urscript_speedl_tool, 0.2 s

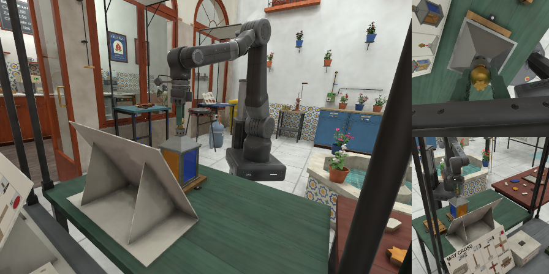R -93 135 714, 0 100 0, 8 0 100, 29. Camera 1192, 1 26 97, 100 -4 0

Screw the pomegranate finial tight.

speedl(in_tool([0.000, 0.000, 0.000, 0.01, 0.00, 1.93]), a=5)
rq_move(255)
